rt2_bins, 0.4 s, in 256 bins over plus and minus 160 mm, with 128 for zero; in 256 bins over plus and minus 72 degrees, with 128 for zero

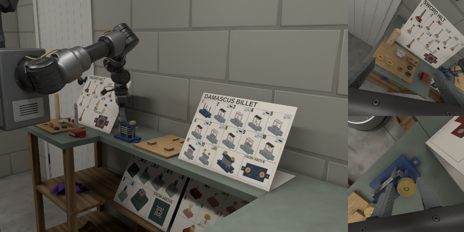R 583 -115 918, 0 0 -100, 65 76 0, 41. L 350 427 1175, 73 -23 -64, 2 -93 36, 110. Base. Camera -618 -1226 1306, 81 54 -23, 56 -83 1

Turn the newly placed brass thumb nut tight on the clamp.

0 128 129 128 128 128 86 252 129 127 128 128 128 128 0 128 128 128
